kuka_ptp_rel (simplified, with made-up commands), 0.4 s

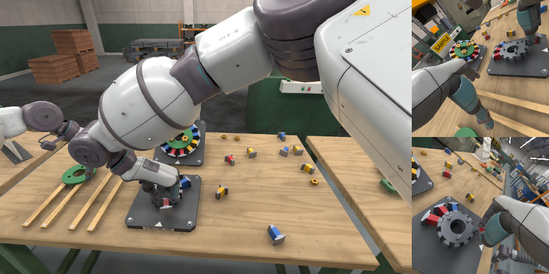R joints 144 -9 -122 93 112 -95 173, 600 146 69, 0 -4 -100, 9 -100 4, 0, tips 21 43 152, 24 71 155, 9 55 78. L joints 132 71 -110 101 109 -46 -29, 721 370 77, 1 -1 -100, -64 76 -1, 119, tips 21 14 152, 30 -128 154, 5 -130 154. Torso joints 397. Base. Head 4 32. Camera 239 6 519, 85 6 -53, 7 -100 0

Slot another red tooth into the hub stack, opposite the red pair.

R: PTP_REL {A1 -1.42, A2 0.27, A3 0.35, A4 -0.94, A5 -0.21, A6 -0.88, A7 -1.01}
L: PTP_REL {A1 -0.01, A2 -0.06, A3 0.01, A4 -0.08, A5 0.04, A6 -0.02, A7 -0.03}
